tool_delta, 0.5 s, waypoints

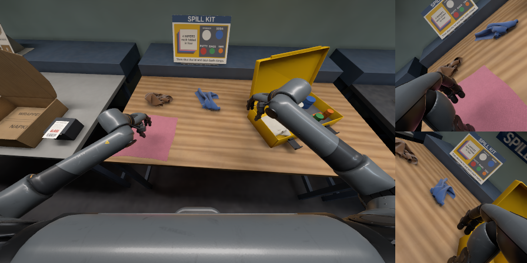R 267 465 434, 0 100 -1, -16 1 99, 54, tips 17 11 124, 27 82 125, 6 82 125, -13 40 67. L -263 540 390, 0 100 1, -7 1 -100, 53, tips 17 -12 124, 27 -82 125, 6 -82 124, -13 -41 66. Base. Head 0 55. Camera 661, 0 82 57, 100 0 0

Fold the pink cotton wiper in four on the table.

R698514517499500517501t500500500i500500500m500500500r500500499 L378466514502500502501t500500500i500500500m500500500r500500500 B500500500
